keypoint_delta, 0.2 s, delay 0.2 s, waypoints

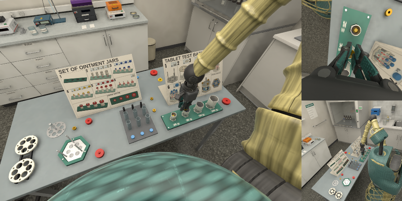R 185 611 449, 0 100 0, -32 0 95, 10. Base. Head -20 51. Camera 1602, 0 78 62, 100 0 0

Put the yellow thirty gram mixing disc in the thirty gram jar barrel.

R500503500496500510503500490 B500500500 E501500
